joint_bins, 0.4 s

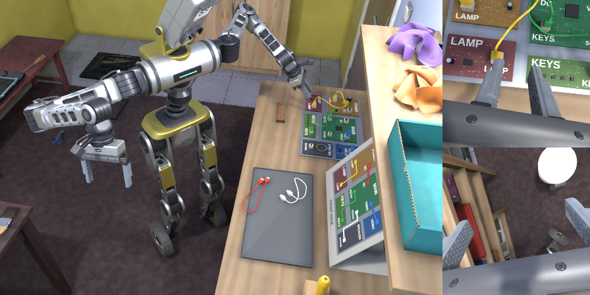R joints 127 80 -98 107 -91 105 -108, 396 -433 341, 27 -16 -95, -73 -68 -9, 110. L joints 87 135 -111 133 39 -49 56, 214 559 115, 42 45 -79, 64 -76 -9, 30. Torso joints 479. Base. Camera 1157 -567 1167, -59 40 -70, 57 82 0

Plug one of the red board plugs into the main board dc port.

128 129 128 129 128 128 128 255 124 45 163 137 151 43 117 69 129 128 128 128
